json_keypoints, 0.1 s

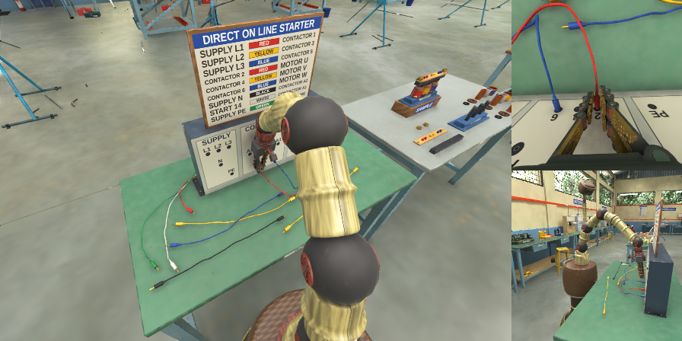R 682 -166 84, 18 1 -98, -7 100 0, 12. Base. Head -25 46. Camera 50 155 803, 62 -30 -72, -43 -90 0
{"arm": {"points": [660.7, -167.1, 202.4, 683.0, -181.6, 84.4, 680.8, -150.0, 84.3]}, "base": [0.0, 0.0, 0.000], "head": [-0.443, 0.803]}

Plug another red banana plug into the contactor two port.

{"arm": {"points": [667.5, -167.3, 205.8, 691.2, -179.9, 88.1, 689.5, -153.2, 87.9]}, "base": [0.1, -0.1, 0.000]}
